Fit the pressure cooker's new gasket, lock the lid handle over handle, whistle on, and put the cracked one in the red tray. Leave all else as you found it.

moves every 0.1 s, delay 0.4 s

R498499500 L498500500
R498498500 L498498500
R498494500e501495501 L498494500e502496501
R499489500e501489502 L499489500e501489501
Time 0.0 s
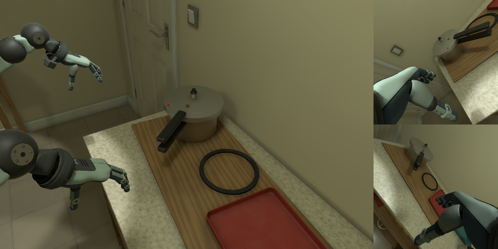C538 R457614334499600500581501558081t513490603i518589604m503590605r489590602e383594315 L416614447499600499419499442080t513510603i518411604m503411605r489410602e333600409

R499484501e501484502 L498484501e500484501
R498479501e501482500 L498480501e501482501
R498475500e503481496 L498476500e504482501
R498473500e505481493 L498474500e506483501
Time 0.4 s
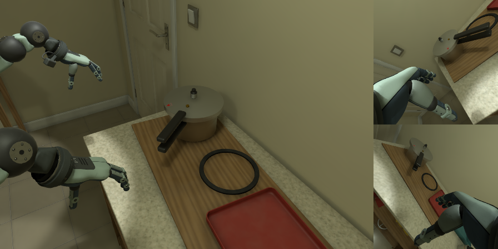C538 R457612334499600500581501558081t513490603i518589604m503590605r489590602e383593315 L416612447499600499419499442080t513510603i518411604m503411605r489410602e334599409

R499476500e503481497 L499477500e503482501
R499479500e501480501 L499480500e501480501
R498479501e501480502 L498480500e501480501
R498479501e501480501 L498479500e501480501
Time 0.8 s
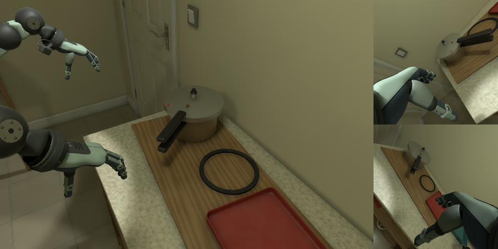C538 R456603335499600500581501558081t513490603i518589604m503590605r489590602e383585314 L416603447499600499419499442080t513510603i518411604m503411605r489410602e334591409

R498479500e502480500 L498478500e502481501
R498478500e502480499 L498478500e502481501
R499479500e501480501 L499480500e501481501
R498479500e501480501 L498480501e501480501
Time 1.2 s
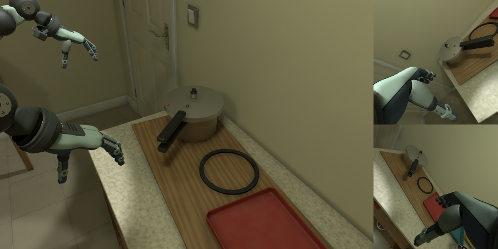C538 R457593335499600500581501558081t513490603i518589604m503590605r489590602e384576313 L416593447499600499419499442080t513510603i518411604m503411605r489410602e334582409

R498478500e501480501 L498479501e502481501
R498478500e501480501 L498479500e502480501
R498479500e501479502 L498480499e501480501
R498479500e501480501 L498478500e501480501
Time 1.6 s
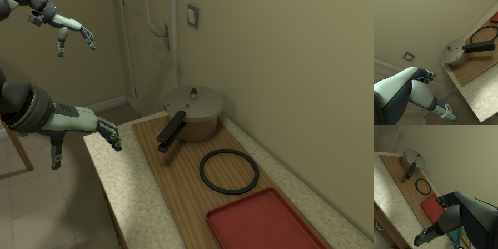C538 R457585334499600500581501558081t513490603i518589604m503590605r489590602e384567313 L416585447499600499419499442080t513510603i518411604m503411605r489410602e335573409

R498480500e501480501 L498479501e501480501
R498479501e501480500 L498479501e501481501
R498478501e502481500 L498479500e502481501
R499479500e501480501 L498480500e502481501
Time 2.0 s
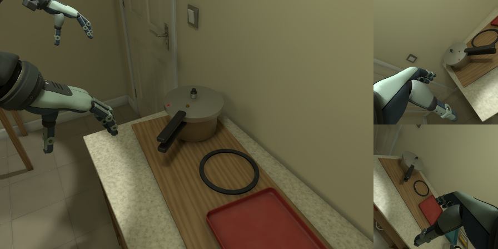C538 R457575334499600500581501558081t513490603i518589604m503590605r489590602e384558313 L416575446499600499419499442080t513510603i518411604m503411605r489410602e335564409

R499481500e500479504 L498482500e500480501
R498484500e497478508 L498485500e498478500
R498489500e497484507 L498489500e498484500
Re500494503
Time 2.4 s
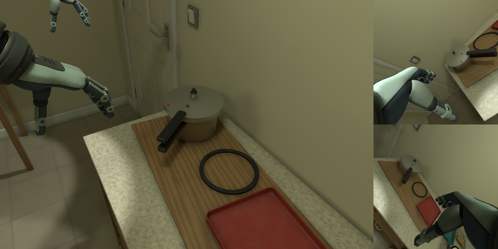C538 R457566335499600500581501558081t513490603i518589604m503590605r489590602e384549313 L416566447499600499419499442080t513510603i518411604m503411605r489410602e334555409

R498498501
hold
hold
hold
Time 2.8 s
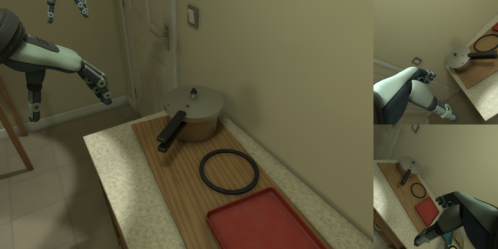C538 R457560334499600500581501558081t513490603i518589604m503590605r489590602e382540315 L416560447499600499419499442080t513510603i518411604m503411605r489410602e333546409

R497499500
B504498498
B513494492
B524488485
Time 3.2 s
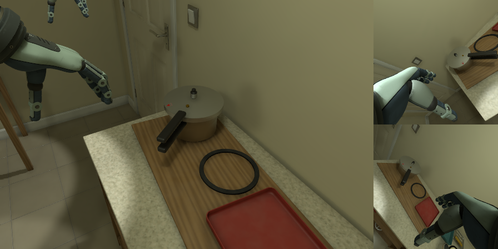C538 R457560335499600500581501558081t513490603i518589604m503590605r489590602e383540315 L417560447499600499419499442080t513510603i518411604m503411605r489410602e333546409

B534483479
B541479474
B545477471
L499499499 B547476470
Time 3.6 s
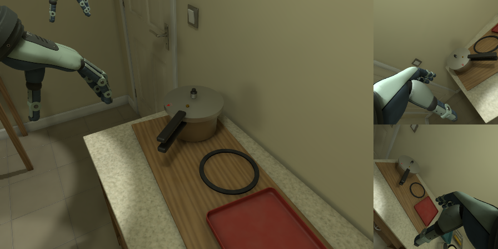C538 R458559333500600500582500557081t513490603i518589604m503590605r489590602e385540315 L420559446500600499418500443080t513510603i518411604m503411605r489410602e337546409

B546476471
B542479473
B536482477
B527487483
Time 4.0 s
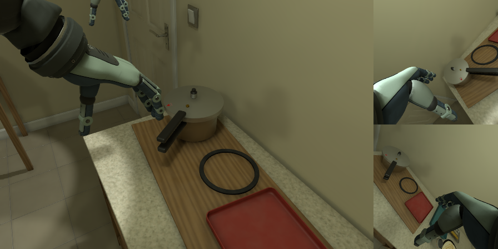C538 R480560324499600500587501550081t513490603i518589604m503590605r489590602e401540313 L451561440499600499413499450080t513510603i518411604m503411605r489410602e361546410

B516492490
hold
hold
hold
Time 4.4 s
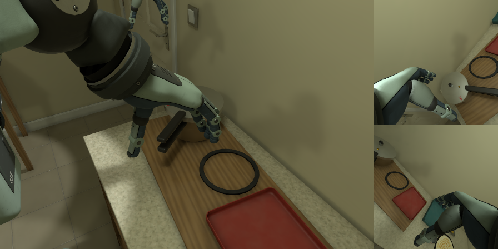C538 R497560314499600501590501543081t513490603i518589604m503590605r489590602e418540308 L477560432499600499410499457080t513510603i518411604m503411605r489410602e386545409

hold
hold
hold
hold
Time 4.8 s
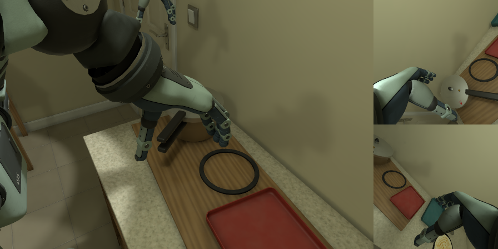C538 R498559313499600500591500542081t513490603i518589604m503590605r489590602e422540308 L479559430500600499409499458080t513510603i518411604m503411605r489410602e391545408

hold
hold
hold
hold
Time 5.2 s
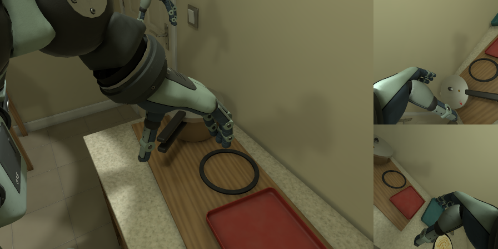C538 R500560313499600500591501542081t513490603i518589604m503590605r489590602e423540307 L481560430499600499409499458080t513510603i518411604m503411605r489410602e392546408

R502501502
R503503504501502501500
R504505507503504502500
R506507510504505503500e503501502
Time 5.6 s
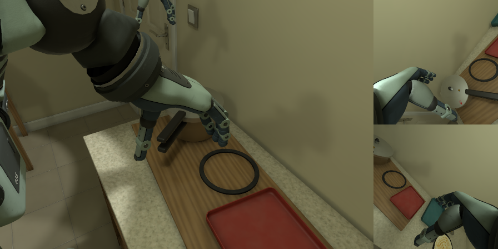C538 R498560313499600500591501542081t513490603i518589604m503590605r489590602e422540307 L480560430499600499409499458080t513510603i518411604m503411605r489410602e391545408

R509510513504506504500e503501502
R511514515505507506500e505502504
R513519518505509507500e507501507
R513523520505511508500e507502509
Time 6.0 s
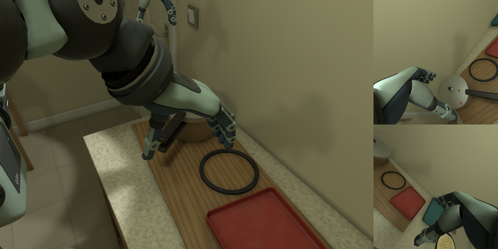C538 R501562315497600503592502539081t513490603i518589604m503590605r489590602e423540308 L480560430499600499409499458080t513510603i518411604m503411605r489410602e392545408

R511528523505512510500e507503510
R508533525504514512500e507503510
R505538525503515514500e507503511
R501544526501515515500e509503512
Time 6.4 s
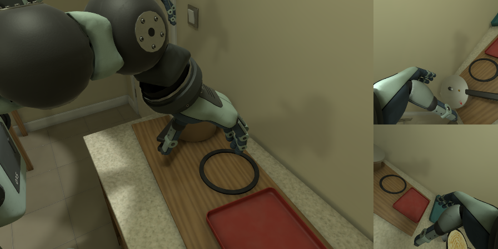C538 R507569322488599512596509527081t513490603i518589604m503590605r489590602e425541310 L480560430499600499409499458080t513510603i518411604m503411605r489410602e392545408

R497548528501516515500e509504512
R499550535504519513500e511506510
R506549546509522508500e516508506
R511547553513524503500e519509503
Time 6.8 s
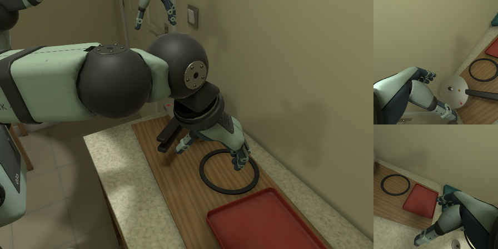C538 R510586333471593522596528507081t513490603i518589604m503590605r489590602e428542314 L480560430499600499409499458080t513510603i518411604m503411605r489410602e391545408

R509544552513526501500e519510502
R504541547511526500500e518510501
R498537542510524499500e518510500
R493532536508523497500e517510500
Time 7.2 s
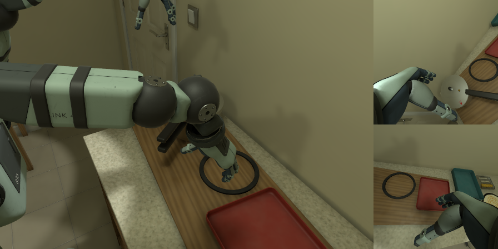C538 R511605348464586537589544486081t513490603i518589604m503590605r489590602e433544318 L480560431499600499409499458080t513510603i518411604m503411605r489410602e391545408

R489527529506521496500e516511500
R485521524505518495500e515511500 L498500500
R481516521504514492500e514510500
R476511519503508489500e513510500
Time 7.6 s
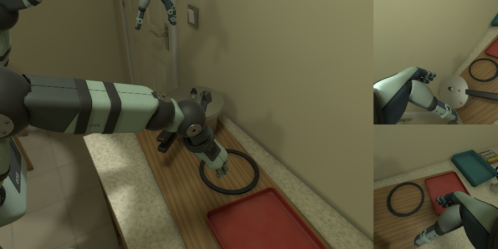C538 R514625372485576563577550459081t513490603i518589604m503590605r489590602e441548318 L480560431499600499409499458080t513510603i518411604m503411605r489410602e391545408

R473505517503502488500e511509499
R473499515503498487500e510508499
R475493512502497486500e509507500
R476490508501496486500e507507500
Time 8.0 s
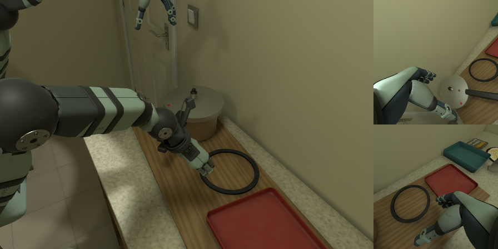C538 R507634383508572569570546445081t513490603i518589604m503590605r489590602e447552317 L480560431499600499409499458080t513510603i518411604m503411605r489410602e391545408

R478487506501494486500e506506500
R482484505501494487500e505505499
R484484504501495488500e505504500
R486486504501495490500e504504500
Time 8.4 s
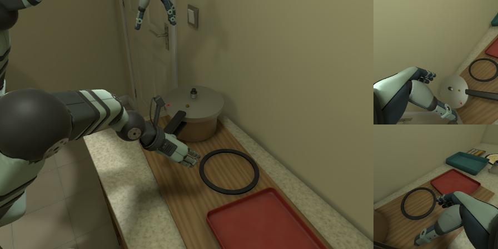C538 R498633389520567572578534447081t513490603i518589604m503590605r489590602e451555316 L480560431499600499409499458080t513510603i518411604m503411605r489410602e391545408

R489488503502496492500e503503500
R492491502502497494500e503502500
R495494501e502502500
R498497500500499499500
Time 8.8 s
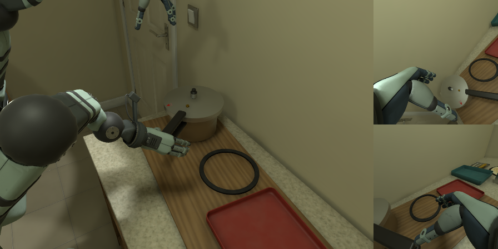C538 R490626391527560575588516455081t513490603i518589604m503590605r489590602e453557316 L480560431499600499409499458080t513510603i518411604m503411605r489410602e391545408

hold
hold
hold
hold
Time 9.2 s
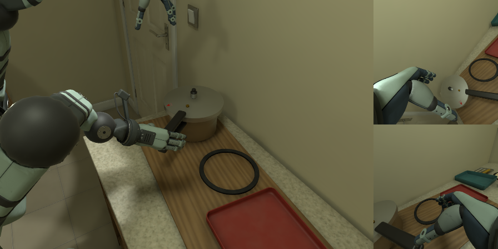C538 R487623392528557577591511459081t513490603i518589604m503590605r489590602e453558316 L480560431499600499409499458080t513510603i518411604m503411605r489410602e391545408

R498499500
R497499500
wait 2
R498501500t500501500i500499500m500499500r500499500 L500506500499503500500t500499500i500501500m500501500r500501500
R497502501t500504501i500496501m500495500r500496500 L501514501499506499500t500496501i500504501m500504500r500505500
R495505503t500507501i500493501m500492500r500492500 L503526502498510498500t500493501i500507501m500508500r500508500
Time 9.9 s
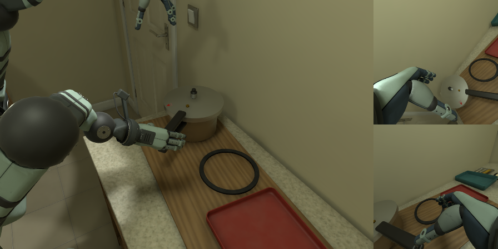C538 R487622392528557577591511460081t513490603i518589604m503590605r489590602e453558315 L480560431499600499409499458080t513510603i518411604m503411605r489410602e391545408

R493507504t500510501i500491501m500490500r500490500 L504535502496513498500t500490501i500509501m500510500r500510500
R492509506t500511500i500489500m500489500r500489500e496498516 L505541502495516498500t500489500i500511500m500511500r500510500
R492511506t500511500i500489500m500489500r500489500e492496520 L506544502496517497500t500489500i500511500m500511500r500511500
R491514507t500511500i500489500m500489500r500489500e494500522 L507545502496518497500t500489500i500511500m500511500r500511500
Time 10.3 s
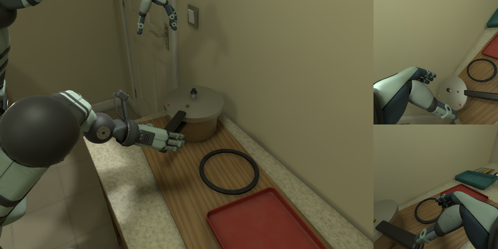C538 R486623393528557577591511460081t513492604i518586605m503587605r490587602e453558316 L481565431500600498407499464080t513508604i518414605m503413605r490413602e390545410

R491517507t500509500i500496500m500497500r500495500 L507544501495518497500t500491500i500504500m500503500r500506500
R492519507t500502500i500500499r500499500 L507544501495517498500t500499500i500500499m500501500r500501500
R493519507t500501500i500499500m500498500r500498500 L507544501496517498500t500499500i500501500m500502500r500501500
R494519507t500509499i500494500m500496500r500498500 L507543501496517497500t500492499i500506500m500504500r500502500
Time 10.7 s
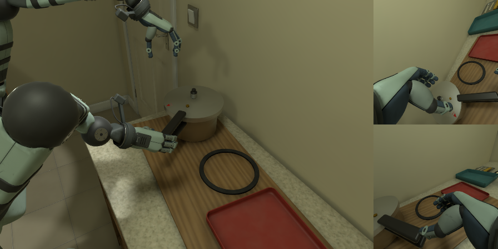C538 R483628395528557577591511460056t513505604i518573605m503573605r490574602e451556323 L484584431502600492401501488055t513495604i518427605m503426605r490426602e385544423

R494519507t500501500i500498500m500499500r500499500 L506541501496517497500t501479497i500512499m500506499r500502500
R495517506t500502500i500498500m500499500r500499500e496508522 L505539501496517497500t500499500i500501500m500501500
R497515504t500496500i500501500e492504519 L504537501496515498500t500507500
R498512503i500501500m500499500e494505514 L503537500497511499500
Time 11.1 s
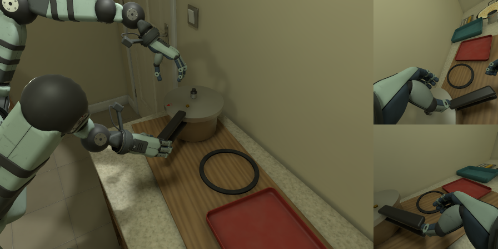C538 R480637399528557577591511460047t513510605i518569605m503570605r490569602e450559333 L488603432502599484401504514047t513490605i518431605m503430605r490430602e389551436

R499509502 L503537499498507499500t500506500
R499506501 L502530499i500499500
R500504500 L501520498
L499509498
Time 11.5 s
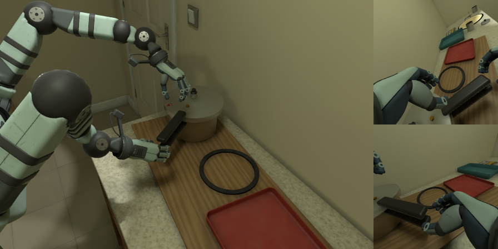C538 R479644402528557577591510459043t513512604i518567605m503568605r490568602e448562343 L490621433501597478408509537039t513485604i518434605m503433605r490432602e396561446

hold
L499499499
hold
hold
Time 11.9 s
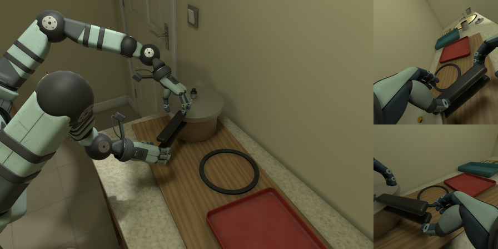C538 R479647403528557577591511459044t513511604i518568605m503568605r490568602e448564346 L492633433501597476409511541044t513489604i518433605m503432605r490432602e400568449

hold
R499499498 L499499498
hold
R500499498
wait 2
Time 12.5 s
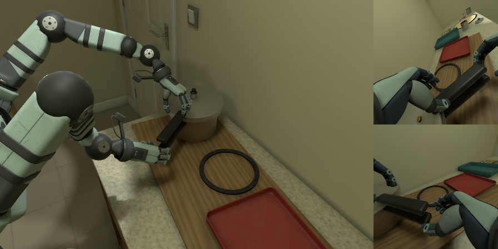C538 R479647403528557577591511459044t513511604i518568605m503568605r490568602e448564346 L491633432501597477409511541044t513489604i518433605m503432605r490432602e401568449

hold
R499501501 L499501499
R500503504 L499504499
R503506508 L500509500
R504509511 L500512501
R504509512 L500512500
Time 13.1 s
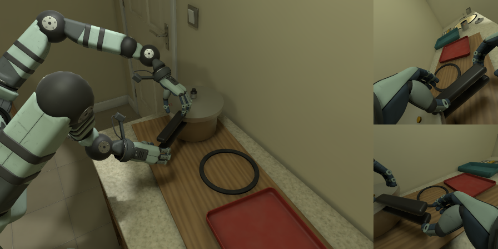C538 R479647402528557577591511459044t513511604i518568605m503568605r490568602e448564345 L491633432501597477409511541044t513489604i518433605m503432605r490432602e401568449

R503508511 L499510499
R502506507 L499507499
R501503504 L499504499
R500501502
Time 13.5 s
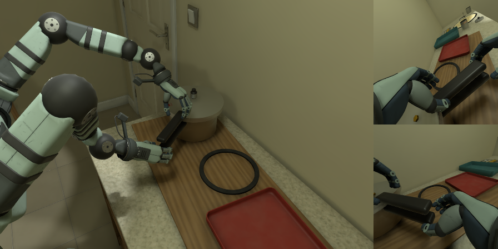C538 R480650406528557577591511459044t513511604i518568605m503568605r490568602e449567348 L492637433501597477409511541044t513489604i518433605m503432605r490432602e402570450

L499500498
hold
Rt500502500i500498500m500498500r500498500 Lt500498500i500502500m500502500r500502500
Rt500505500i500495500m500495500r500495500 Lt500495500i500505500m500505500r500505500
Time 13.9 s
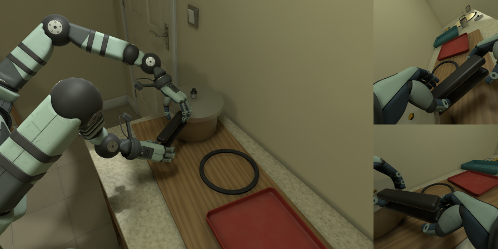C538 R482653410528557577591511459044t513511604i518568605m503568605r490568602e450570351 L492640433501597477409511541044t513489604i518433605m503432605r490432602e403571450

Rm500495500r500495500 Lm500505500r500505500
Rt500505500i500495500m500495500r500495500 Lt500495500i500505500m500505500r500505500
Rt500504500i500495500m500495500r500495500 Li500505500m500505500r500505500
Rt500504500i500495500m500495500r500495500 Lt500497500i500505500m500505500r500505500
Rt500503500i500495500m500500499r500495500 Lt500497500i500501500m500505500r500505500
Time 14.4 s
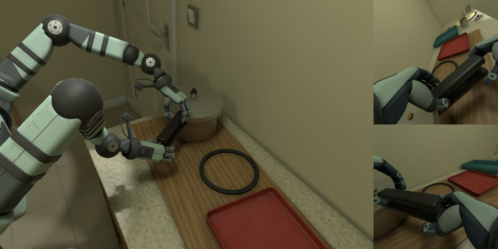C538 R482653410528557577591511459039t513514604i518565605m503565605r490565602e450571351 L492641433501597477409511541038t513486604i518436605m503435605r490435602e403571450

Rt500499500i500499500m500499500r500495500 Lt500500501i500499500m500499500r500505500
Rt501512498i500494499m500496499 Lt500489498i500507499m500503499r500502499
Rt502525492i499487496m500492498 Lt502476493i499515496m500507497r500504499
Rt503533487i499482494m500489496 Lt503467487i499520494m500511496r500506498
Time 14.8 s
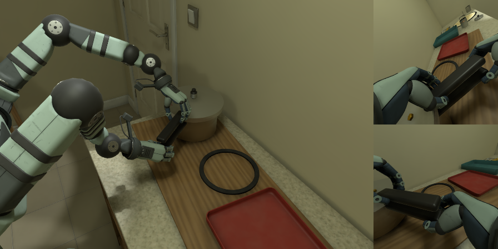C538 R482653410528557577591511459030t513517604i518560605m503561606r490559602e450571351 L492641433501597477409511541030t513483604i518440606m503440606r490440602e403571450

Rt503531488i499482494 Lt503469488r500506499
Rt504531488i500480494m501487496r500498500 Lt503469487i500521493m500512496
hold
Ri500480493 Lm501512496r501507498
Li499520493
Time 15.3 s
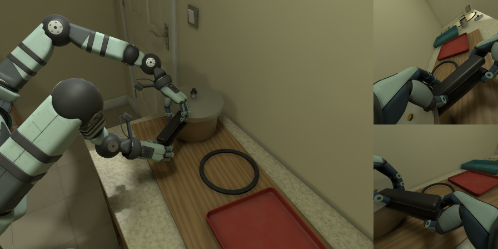C538 R482653410528557577591511459027t513520604i517559605m503561605r490555602e450571351 L492641433501597477409511541027t513481604i517441605m503441605r489441602e403571450

L500499499500498500500
L502499498500497500500
L506499496500495499500
L510499495500492499500
L514498494500490499500t504465487i499515495m500508498r500504499
L518498494500488499500
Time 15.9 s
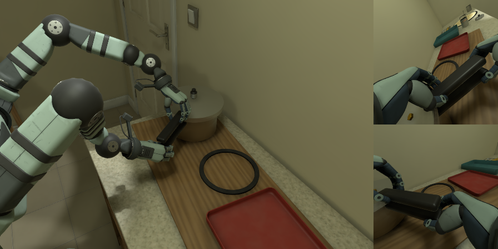C538 R482653410528557577591511459026t513520604i518558605m504560605r490553602e450571351 L492641433501597477409510540026t513481604i518442605m504442605r490442602e403571450

Rt503527488i498477492m500484494 L522499494500485499500i499511496m500505498
L525499494500483498500
L526498495500483498500
L526498497500482498500
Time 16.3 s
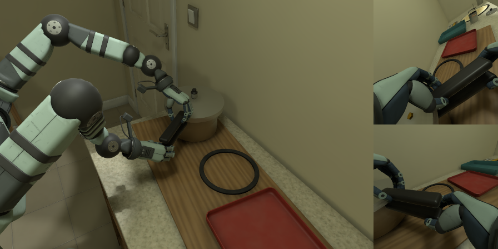C538 R483653410529557577591510459026t513523604i519561605m504563606r490553602e450571351 L495641431503597477405509529026t511486604i518447604m504446605r490444602e404571448

L526498499501481498500
R496500498500500500500 L525499501501481498500t506464487i499513496
L523499503500482499500t506464486i499515495
L521499504500482499500
